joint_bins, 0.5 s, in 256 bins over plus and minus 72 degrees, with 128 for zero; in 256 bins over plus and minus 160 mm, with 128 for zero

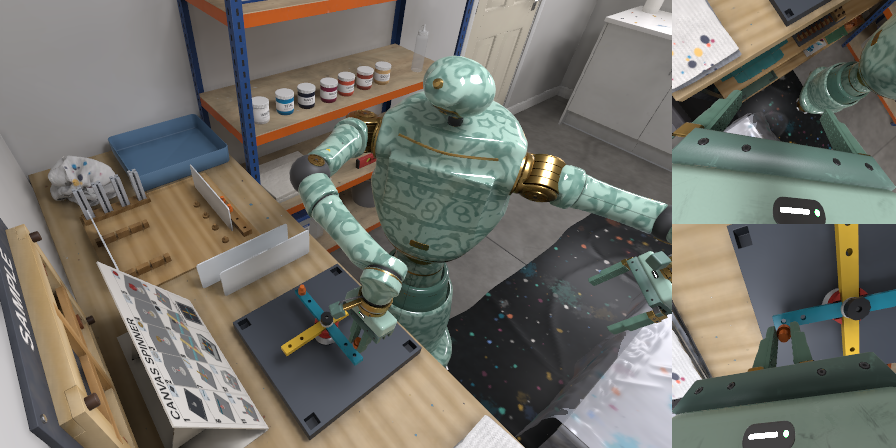R joints 109 7 -107 72 122 -95 121, 583 -38 139, 17 -10 -98, -48 -88 1, 19. L joints -24 80 60 110 163 -122 -10, 361 411 274, 14 -54 -83, -96 -27 1, 110. Torso joints 289. Base. Camera 1047 73 934, -68 -26 -68, -40 91 4

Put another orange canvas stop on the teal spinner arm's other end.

126 128 128 128 126 129 127 35 128 128 128 128 128 128 128 255 128 128 128 128
